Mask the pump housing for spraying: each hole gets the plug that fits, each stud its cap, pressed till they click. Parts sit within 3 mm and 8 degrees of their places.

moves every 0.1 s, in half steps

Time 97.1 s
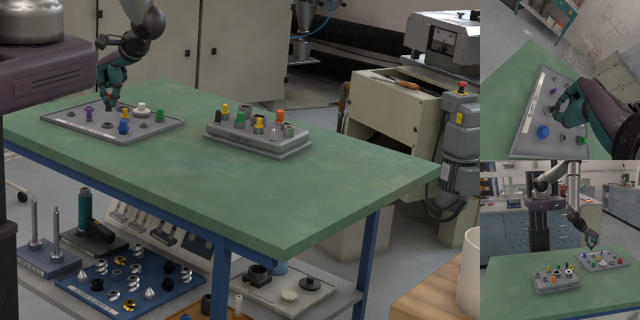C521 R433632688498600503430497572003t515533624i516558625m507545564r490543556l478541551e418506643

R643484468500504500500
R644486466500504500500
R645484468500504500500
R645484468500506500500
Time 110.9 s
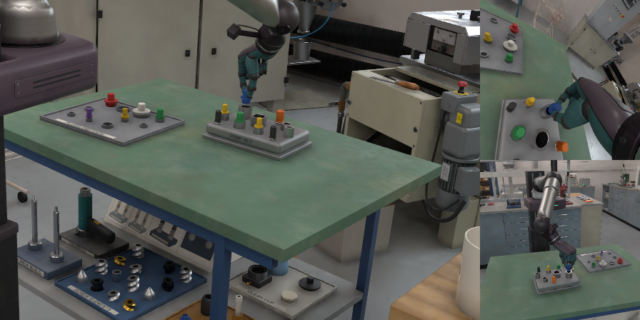C521 R511625704499600503461496592005t515532624i516559625m507545563r490543556l478542551e460532638

R499510498
R499512498
R499514498
R499514498
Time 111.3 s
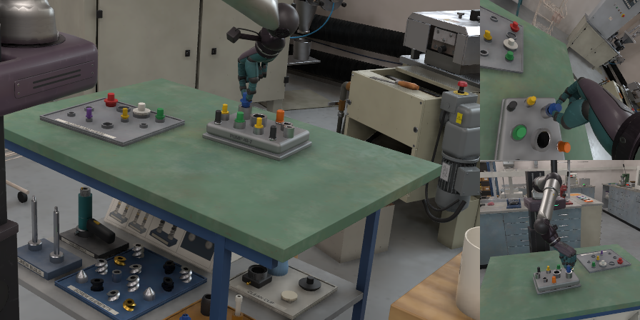C521 R511627704499600503461496592005t515532624i516559625m507545563r490543556l478542551e460534638

R499514498
R499510498
hold
hold
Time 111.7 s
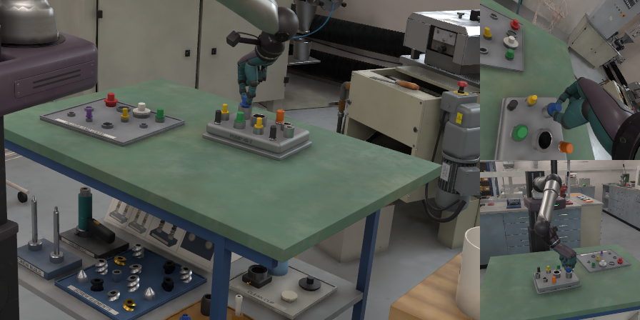C521 R511629704499600503461496592005t515532624i516559625m507545563r490543556l478542551e461535638

hold
hold
R499502498t502517494i503483493
R499512498t502518494
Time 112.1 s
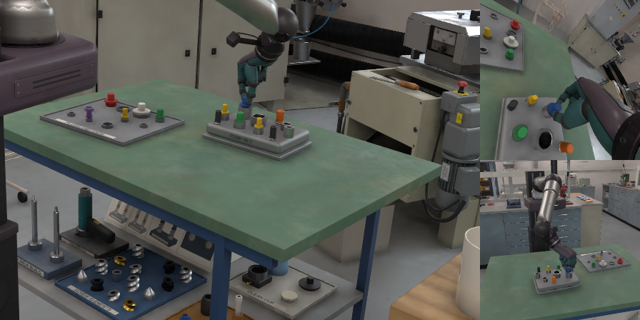C521 R511629704499600503461496592005t515532624i516559625m507545563r490543556l478542551e461535638

R499522498
R499528498
R499534496
R499536496
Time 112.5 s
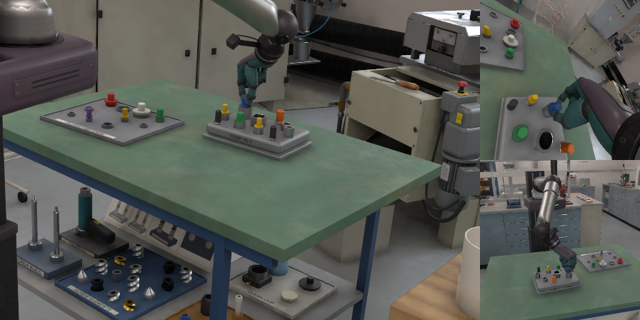C521 R511630704499600504461496592004t516532624i517559624m507545563r490543556l478542551e461537638

R499530496
R501518496
R501506496
R501496496
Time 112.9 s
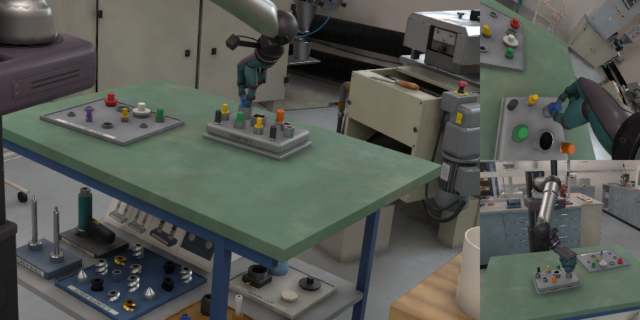C521 R511631704499600504461496592005t516532624i517558624m507545563r490543556l478542551e461537638

R501492496
R499492496
R499492496
hold
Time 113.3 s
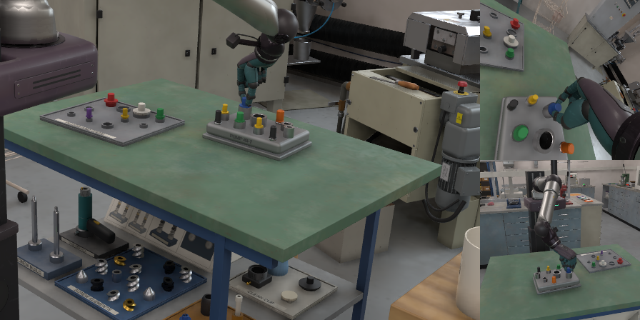C521 R511630704499600503461497592005t516532624i517559625m507545563r490543556l478542551e461536638

hold
Rt501515495i501485495
R501496497t500506498i500494498
R501500497t500499500i500501500
Rt500497500i501503500
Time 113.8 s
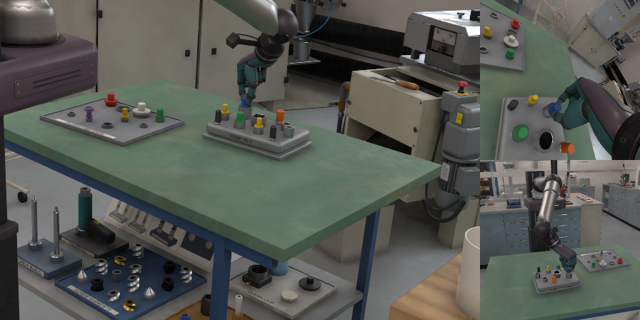C521 R511630704499600503461496592006t515531624i516560625m507545563r490543556l478542551e461536638

Rt500497500
Ri500502500
hold
Ri500501500m500500501r500499501l500500501
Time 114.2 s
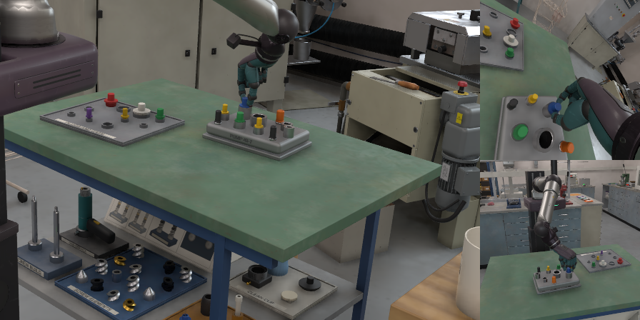C521 R512630704499600503461496592010t515528624i517563625m507545563r490543556l478542551e461536638

Ri499502500m500499505r500498504l501498504
Rt500499500i499503500m500498507r500499503l500499503
R497494499m500499507r500499506l501498505
R497488499i499501500m500500505l500500503
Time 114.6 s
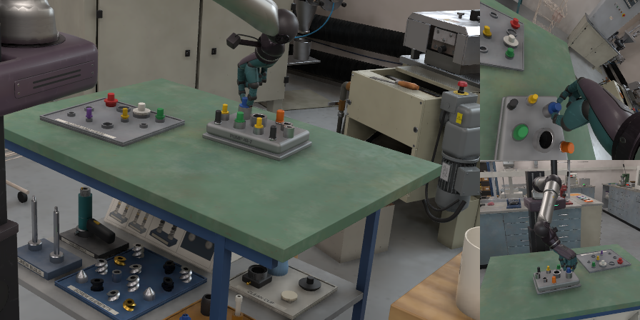C521 R511630704499600503461496592012t515528624i516566625m507543571r490541561l478540556e461536638

R496466499i499501500m500501503r500500504l500500503
R489444499502498499500m500500502r500500502l500500502
R461440510502494499500t500499501m500500502r500500502
R425452521500490500500l501500501
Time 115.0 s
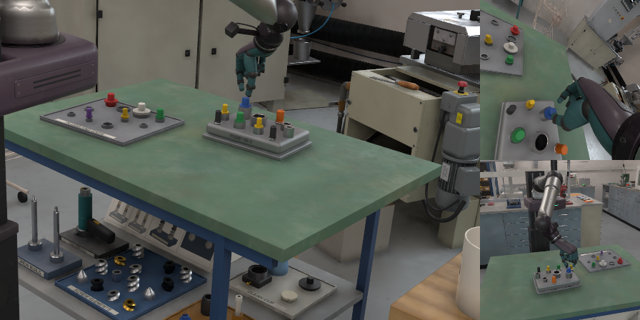C521 R509623705499600504460496591013t515527624i515567625m507543574r490541565l478540558e459531639

R391476534500486500500l501500501
R372494540500484500500r500499501
R366506541500482500500l500499501
R364512542498482501500
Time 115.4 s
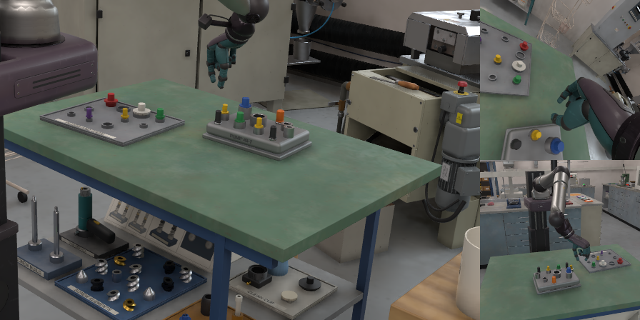C521 R490622712499600504452496588014t515526625i515567625m507543574r490540566l478539559e448525643

R362514543498482501500
R362516543500484500500
R362516543500484500500
R364516542500484500500
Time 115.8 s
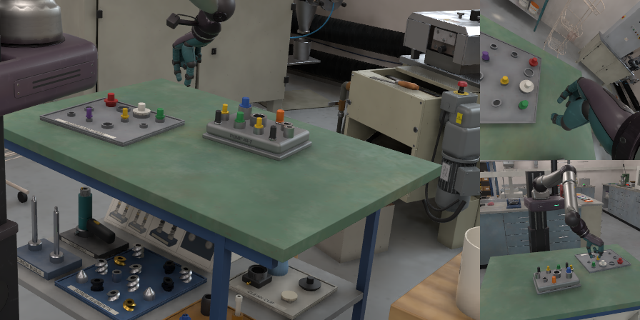C521 R469624719498600503444496583014t515526625i515567625m507543574r490540566l478539560e437523647

R364516542500482500500
R364516540500482500500
R364514540500482500500
R366514539500484500500
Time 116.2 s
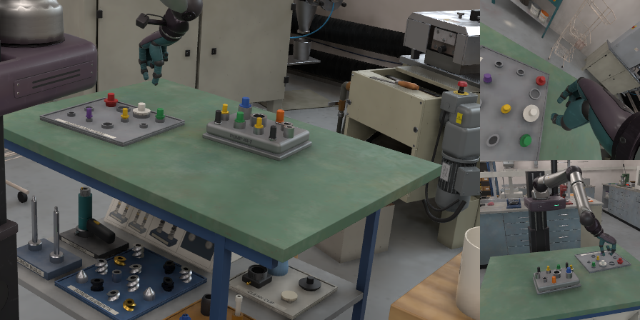C521 R448627726498600503437497577014t515526625i515567625m507543574r490540566l478539560e426524649

R374514539500484500500
R383514536501486502500
R401516531501488502500
R417520524501490502500
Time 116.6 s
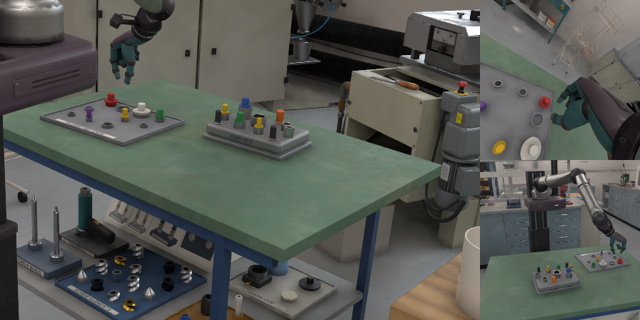C521 R430630732498600502431497572014t515526625i515567625m507543574r490540566l478539560e418528651

R444524515502492499500
R467526508502494499500
R486522502
R496514499
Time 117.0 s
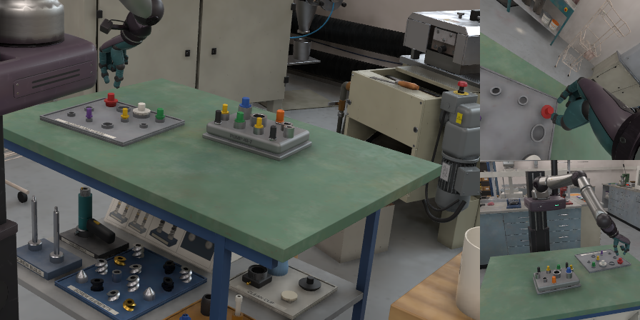C521 R425634734498600503429497570014t515526625i515567625m507543574r490540566l478539560e415532652

hold
hold
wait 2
R501508497
R501520496
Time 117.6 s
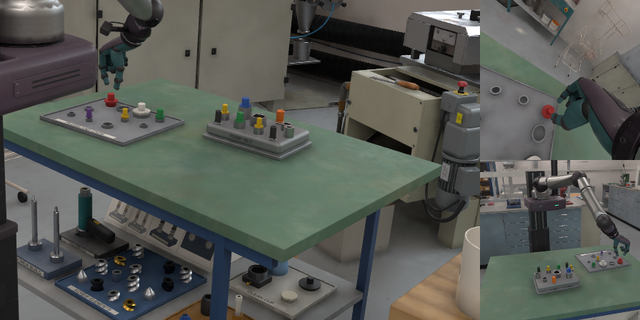C521 R425635734498600503429496570014t515526625i515567625m507543574r490540566l478539560e415533652

R501532496
R501538496t500505500i500498501
R501536497t500506500i500496501
R501528497t500506500i500495500
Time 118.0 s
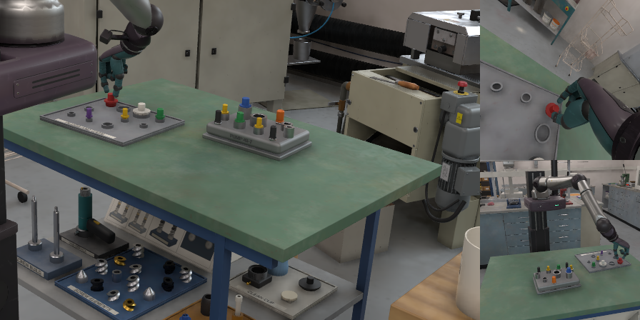C521 R425640734498600503429497570009t515530625i515566626m507543574r490540566l478539560e416537652

R501518497t500506500i501492500
Rt500505500i501493500
Rt500503499i500496499
Rt501509496i501491496m500500499r500500499l501500499
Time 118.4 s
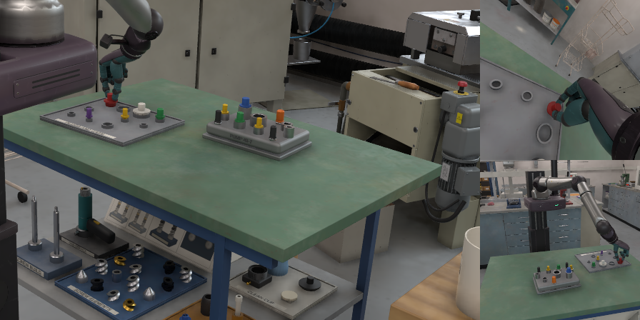C521 R425642734498600503429496570005t515532625i516561627m507543574r490540566l478539560e417539652

Rt502516494i503485494m500500497r500500497l501501497
Rt502518493i503483493
Rt502518494m500500497r500500497l501500497
Rm500500497r500500497l501500498
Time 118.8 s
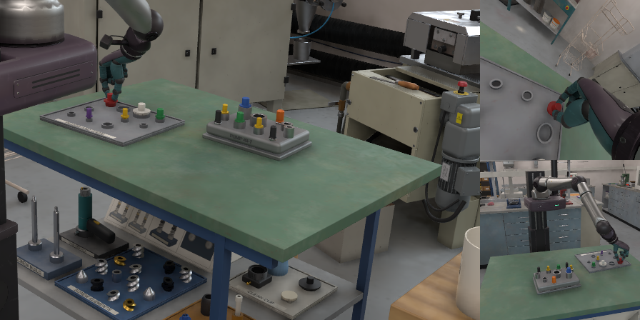C521 R425643734498600503429496570003t515534624i516560625m507544571r490540563l479540557e417539652

Rm500500497l500500498
R499494496m500500497r500500497l500500498
R499486496
R501464497m500500497r500501497l500501498
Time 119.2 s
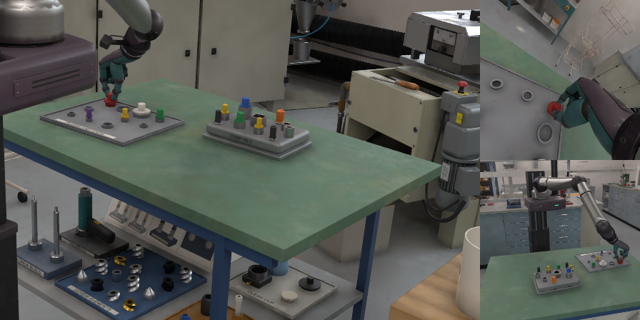C521 R425642734498600503429497570003t515534624i516560625m507544568r490540559l479540554e416539652

R507438496
R535426483500504500500m500500497r500501498l500501498
R567426467500506500500
R600442452498508501500
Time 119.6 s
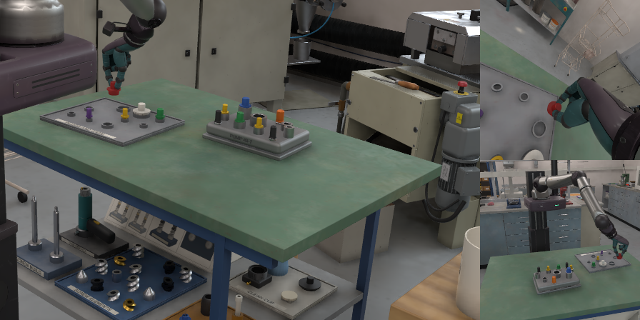C521 R428633733498600503430496571003t515534624i516560625m507544564r490541557l478541552e416531651

R623458443498510501500m500501498r500501499l500501499
R632474440500510500500
R636480439500510500500
R637482437500510500500r499502499
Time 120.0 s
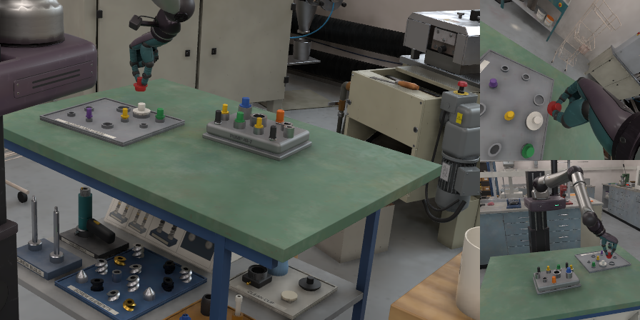C521 R447628724498600503433496575004t515534624i516560625m507545563r490542556l478542551e425524650

R637482437500510500500
R637482437500510500500
R637484437500510500500
R637482437500510500500
